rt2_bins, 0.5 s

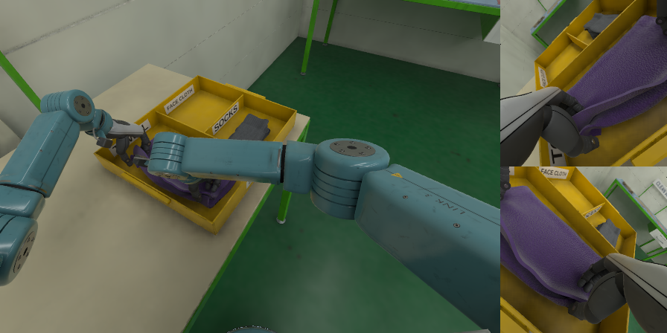R 480 80 31, -17 11 -98, 81 -55 -20, 31, tips 15 23 124, 22 68 125, 4 69 124. L 612 278 32, -17 11 -98, -81 55 20, 32, tips 15 -23 124, 21 -69 125, 4 -69 124. Base. Head -5 52. Camera 143 -7 554, 62 -5 -79, -8 -100 0

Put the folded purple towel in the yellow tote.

0 124 131 138 128 128 128 165 128 136 127 128 128 129 128 128 128 124 131 138 128 128 128 145 128 128 128 128 126 128 128 127 128 128 128 128 128 128
